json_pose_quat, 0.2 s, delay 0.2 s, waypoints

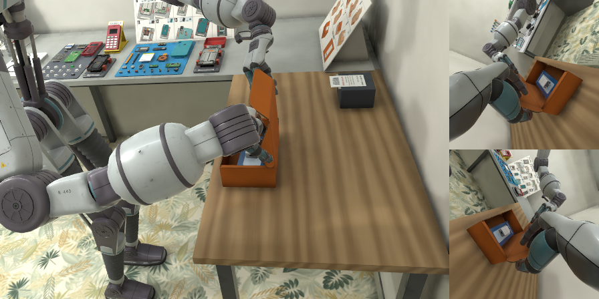R 637 -184 910, 39 32 -87, -28 93 21, 41, tips 20 20 153, 30 79 155, 6 83 155. L 641 65 911, 38 -33 -86, 31 93 -22, 41, tips 20 -22 154, 30 -81 155, 6 -85 155. Base. Camera 718 -963 1531, -18 76 -62, 98 13 -11
{"right": {"position": [0.637, -0.184, 0.910], "rotation": [0.219, -0.116, 0.959, 0.138], "gripper": 0.041, "thumb": [0.020, 0.020, 0.153], "index": [0.030, 0.079, 0.155], "middle": [0.006, 0.083, 0.155]}, "left": {"position": [0.641, 0.065, 0.911], "rotation": [0.220, 0.127, 0.957, -0.144], "gripper": 0.041, "thumb": [0.020, -0.022, 0.154], "index": [0.030, -0.081, 0.155], "middle": [0.006, -0.085, 0.155]}, "base": [0.000, 0.000, 0.000]}

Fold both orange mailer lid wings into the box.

{"right": {"position": [0.629, -0.181, 0.910], "rotation": [0.264, -0.040, 0.959, 0.089], "gripper": 0.031, "thumb": [0.021, 0.021, 0.153], "index": [0.030, 0.069, 0.155], "middle": [0.006, 0.073, 0.154]}, "left": {"position": [0.631, 0.062, 0.911], "rotation": [0.262, 0.050, 0.959, -0.098], "gripper": 0.032, "thumb": [0.021, -0.023, 0.154], "index": [0.030, -0.073, 0.155], "middle": [0.006, -0.076, 0.154]}}
